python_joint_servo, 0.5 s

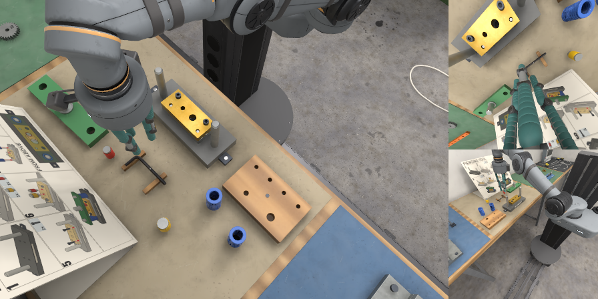R joints 28 72 59 25 -42 120 125, 117 -553 976, 0 2 -100, 100 8 0, 32. Torso joints 715. Base. Camera 405 -645 1564, -24 31 -92, 71 70 5
arm.servo_j([0.486, 1.249, 1.029, 0.431, -0.725, 2.100, 2.181])
arm.gripper.move(0.032)
torso.move(0.715)
base.move(0.000, 0.000, 0.000)

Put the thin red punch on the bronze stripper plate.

arm.servo_j([0.868, 0.890, 1.055, 0.441, -0.673, 2.025, 1.791])
arm.gripper.move(0.033)
